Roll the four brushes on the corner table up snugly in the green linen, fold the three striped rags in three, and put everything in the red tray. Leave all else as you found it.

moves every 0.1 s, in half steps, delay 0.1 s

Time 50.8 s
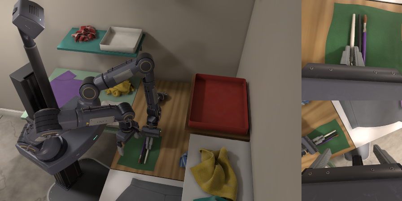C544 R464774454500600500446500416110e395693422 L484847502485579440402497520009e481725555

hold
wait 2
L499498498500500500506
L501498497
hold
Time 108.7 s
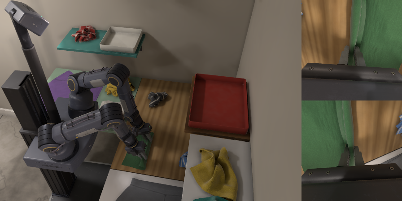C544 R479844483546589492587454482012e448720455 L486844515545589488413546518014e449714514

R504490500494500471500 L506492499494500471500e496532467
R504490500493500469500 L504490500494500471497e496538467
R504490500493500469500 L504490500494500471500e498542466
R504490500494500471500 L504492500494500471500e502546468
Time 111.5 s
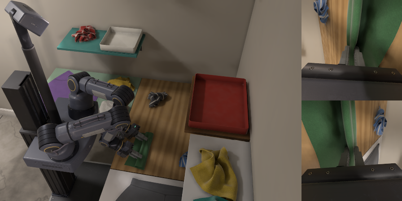C544 R473844484581557485556418488012e453741471 L480845516580557482444582512012e454739504

R500500500 L500500500
R504500500 L503500498
R508500498 L508500498
R511498498 L510500497
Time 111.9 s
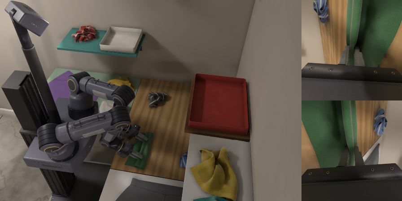C544 R474845484581557485556418488012e453741471 L481845516580557482444582512012e455739505

R511498498 L511500498
R511498498 L512500497
R511498498 L511500498
R509498499 L508498498
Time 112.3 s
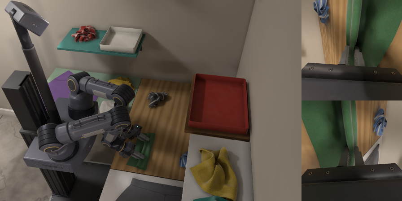C544 R476845484581557485556418488012e453740470 L483845516580557481444582512012e455738506

R504498500 L503498498
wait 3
R500498500
L500498500
hold
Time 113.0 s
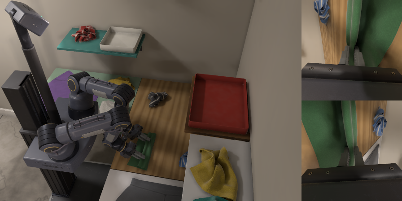C544 R478845483581557485556418488012e453740469 L484845515580557482444582512012e455738506

R500498500500500500507 L500498500500500500507
hold
R500498500 L499498498
hold
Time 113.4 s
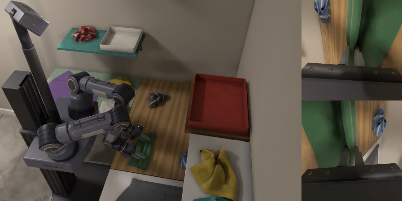C544 R478844483581557485556418488012e453740469 L485845515580557482444582512014e455737506

R497498499 L500498500
R497498495 L500498504
R497498490 L502498511
R494498483 L501498518
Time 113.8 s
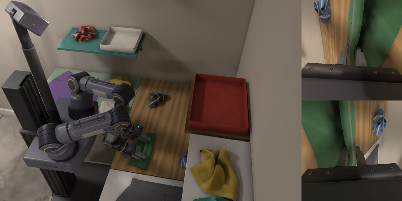C544 R478844483581557485556418488019e453739469 L485845515580557481444582512019e455737506

R493500476 L503500524
R491500470 L505500532
R491498466 L507500538
R492498463 L507498538
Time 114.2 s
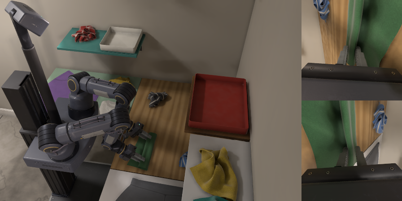C544 R477844478580557485556418488019e453739466 L486845521580557482444582512019e457738509

R491498461 L507498538
R491498461 L507498538
R490498464 L506498536
R490500468 L505498535
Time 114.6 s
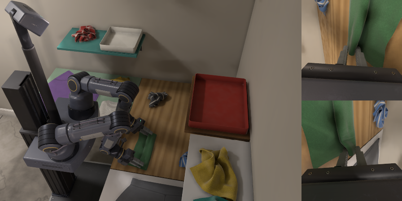C544 R475844470581557485556418488019e454739461 L488845529580557481444582512019e460740514

R492500472 L504498530
R495498480 L504498521
R496498486501500502500 L502498511501500502500
R492494495502500508500 L494494506502500508500
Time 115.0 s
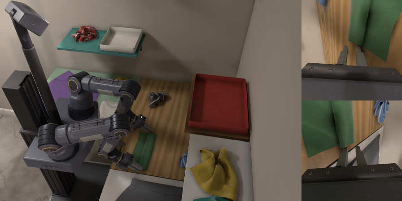C544 R474844464580557485556418488019e454739457 L489845535580558481444582512019e462741518

R487490501503500517500 L488490503503500517500
R479484508505500523500 L480484502505500523500
R475480508505500523500 L473480502505500523500
R475478508505500523500 L472478503505500523500
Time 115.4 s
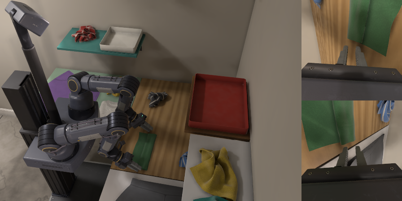C544 R472842464574566486565425486019e452732454 L487843536573566483435575514019e460733519

R478482506505500523500 L476480503506500522500
R488490503 L485488502504500514500
R494496501
R498498501501500502500
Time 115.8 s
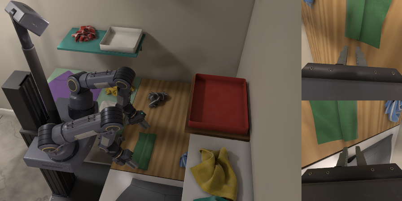C544 R467839465564576488574435484019e448721451 L482839536563576485425565516019e456721520

R498498501
R498498501500500500500
R498500501500500500497 L499500498501500502500
R496498509501500509500 L495498491502500511500
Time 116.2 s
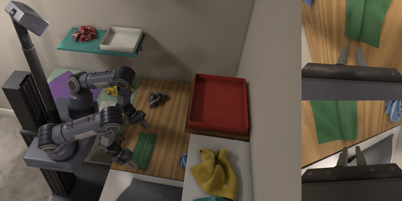C544 R467839466563577488575436484019e448721451 L482839536563577485425564516019e456721520

R495496519504500519500 L487496482503500517497
R493494527505500523500 L481494476505500520500
R493496530505500523497 L479494473505500523500
R491496531505500523500e480466529 L481494472505500523500
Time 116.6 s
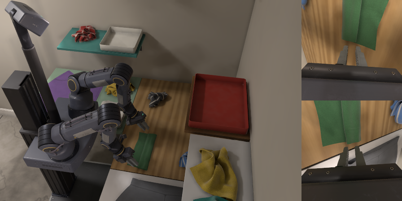C544 R467838469554583490582445483016e445716452 L480839533554583487419556517019e452715520

R494496532505500523497e479466534 L481496472505500523500
R492496533505500523500e479470539 L480498470506500525497
R493496530505500523500e479474546 L481498472505500523500
R494500529505500523500e477478558 L482498474504500521497
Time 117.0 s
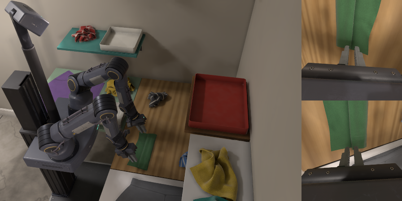C544 R465838476539592493590460481010e441709458 L476838527539592490410540519013e448707521

R494504529505500523500e477486566 L483502475505500523500
R496506528505500520500e490498541 L487506478505502520500
R498506527505500516497 L487506478504500519497
R497508523503500517500 L485506479504500519500
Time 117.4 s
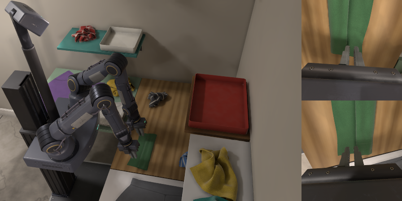C544 R465839482524597496595476480010e437706470 L473839522524597493405524520010e447705525

R495508519504500521500 L487506478504500521503
R494504513504500519500 L492504486502500515500
R495502508 L496502493501500506500
R497500502501500502503
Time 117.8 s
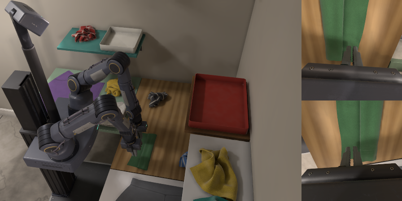C544 R465840487511599499597489479005e443711457 L471840518510599496403511521005e450705529

hold
hold
hold
hold
R504510500499500498500 L504510500
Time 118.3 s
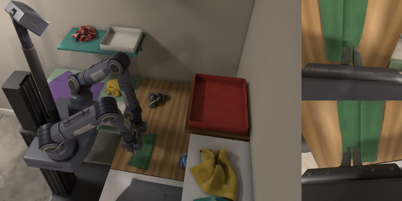C544 R464840487510599500597490479005e443712456 L471841517510599496403511521005e450706528

R511520498 L512522497502500499500
R512526497496500498500 L514526496502500496500
R511524495 L510524497
R506520499 L504520500
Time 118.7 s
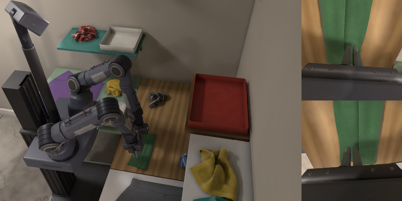C544 R466844486511599498597489479005e445715458 L473844517511599497403511521005e452709526

R502516499 L501516502
R497512499 L500512500
R497508499 L497508499
R498504501 L497504499
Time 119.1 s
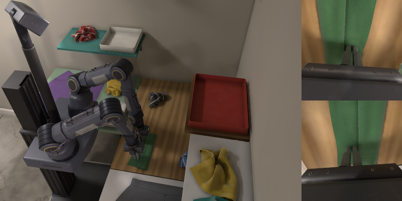C544 R467848486512599498597488480005e446718460 L474848517512599497403512521005e453713524

hold
R498500501
hold
R498500501500500500504 L498502501500500500504
R500500500 L500502500
R502500499500500500508 L502502499500500500508
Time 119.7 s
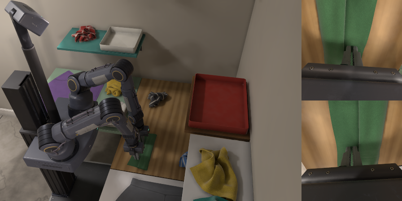C544 R467848486512599498597488480005e446718461 L474849517512599497403512521005e454713524

R503500498 L502502499
R503500498501500502512 L500502500501500502504
R502500499500500504500 L503502501502500503500
R502500499500500504504 L503502501500500504504
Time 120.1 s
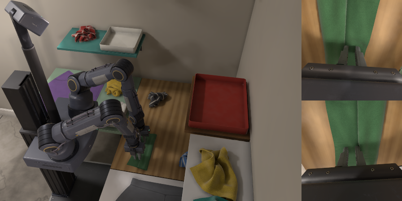C544 R468848486511599498597489480017e447719459 L475848517511599498403511521016e454713524

R503500498 L504502500500500504500
R503500498501500502504 L504502500502500503504
R504500500501500502500 L504502500501500502500
R503500498499500503504 L502502499501500502504
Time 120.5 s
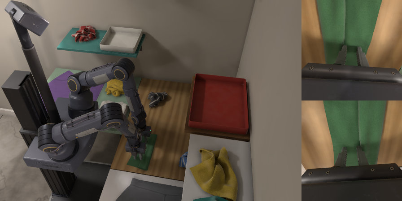C544 R469848486508600499598492480025e448720455 L476848516508600499403508521024e455714527

R503500498499500503500 L503502498
R504500500501500502504 L503502498500500500504
L504502500498500501500
R503500498501500502504 L504502500498500501504
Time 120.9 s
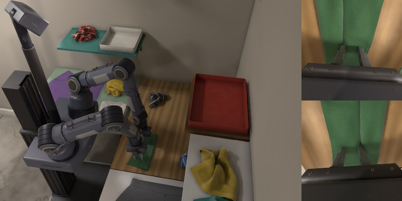C544 R470848486506600499598494479033e448722453 L477848516506600499402506521033e456714528

R503500498 L504502500500500500500
R503500498500500500504 L503502498501500502504
R504500500500500500500 L503502498
R504500500500500500504 L504502500500498500504
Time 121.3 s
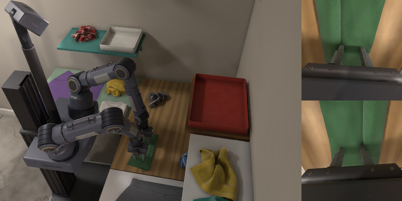C544 R471848485505600499598495480041e449722451 L478849516504600499402505521040e456715529

L504502500
R502500499500500500500 L503502498
R502500499 L502502499
hold
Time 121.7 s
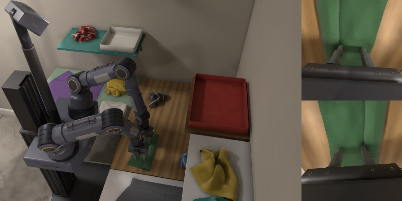C544 R472848485505600499598495479045e449723450 L479849516504600499402504520045e457715530

R500500500500500500500
hold
hold
R500500500500500500503 L502502499500500500504
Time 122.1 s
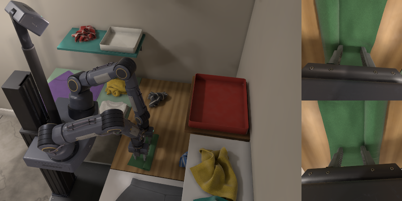C544 R472849485504600499598496479045e449723450 L479849516504600499402504520045e457715530

R502500499500500500507 L502502499500500500507
R503500498 L504502500
R504500500500500500510 L504502500499500498511
L503502501
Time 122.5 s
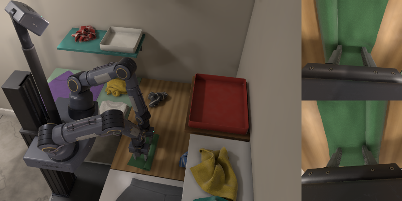C544 R473848485504600499598496479056e449724449 L480849515504600499402504521055e457715530

R502500499500500500503 L500502500500500500504
R502500499 L503502501
R502500499500500500504 L502502499500500500503
R502500499 L503502498
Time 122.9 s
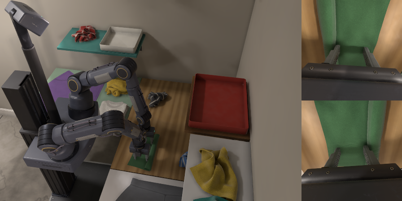C544 R474848485504600499598496479062e450724449 L480849515503600499402503521062e458716531

R503500498 L502502499
L502502499
R500500500
hold
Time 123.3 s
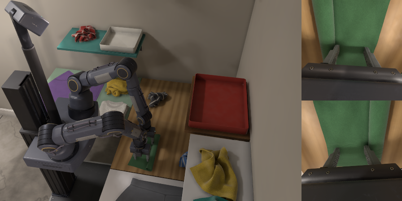C544 R474849485503600499598497479063e450725448 L481849515502600499402503521062e458716531

hold
R498496501500500500497 L500498500501500497497
R497494502 L498494501
R496490500 L496492500
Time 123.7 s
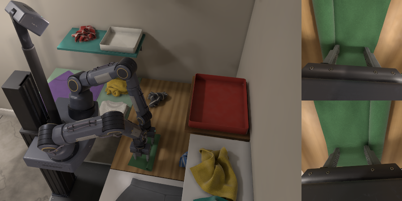C544 R474848485503600499598497479062e450725448 L481848515503600500402503521062e458716531

R496488500500500500497 L496488500
R500484500 L500484500500500500497
R503480498501500502497 L504480500499500503500
R510476497 L511476498500500504497
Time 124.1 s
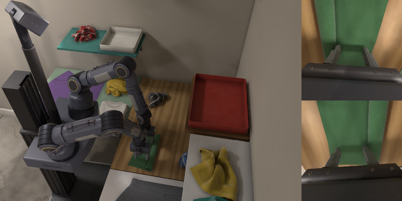C544 R474846485503600500598497479054e449723447 L481846515503600500402503521056e457714531

R515476498499500503497 L514476496
R520480495500500504500 L520480495501500502497
R520486495502500503497 L520486495
R525492494 L525492494501500502497
